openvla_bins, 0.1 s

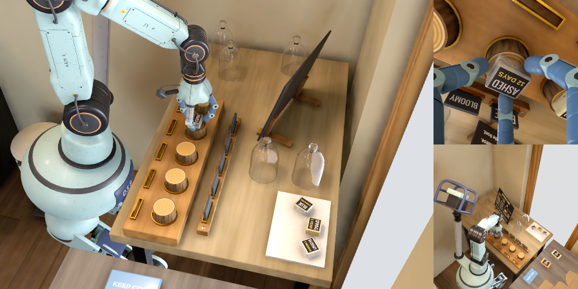R -60 -70 1349, -1 69 73, 24 -70 67, 44, tips 0 -29 146, 27 15 146, -26 15 146. Base. Camera 1013, 0 -69 -72

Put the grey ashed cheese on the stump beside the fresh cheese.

128 128 128 128 128 128 106 128 128 128 127 128 128 128 128 128 128 128 128
